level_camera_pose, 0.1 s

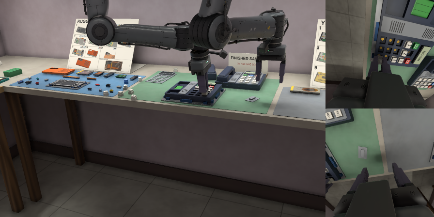R 374 393 1213, 0 100 1, 91 0 -42, 71. L 136 437 1266, 10 99 5, 41 -9 91, 13. Base. Camera 494, -2 38 93, 100 6 0
R593598553500600501591500458071 L534609566510599505541491591013 B500500500

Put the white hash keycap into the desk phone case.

L534610566510599505541491591009
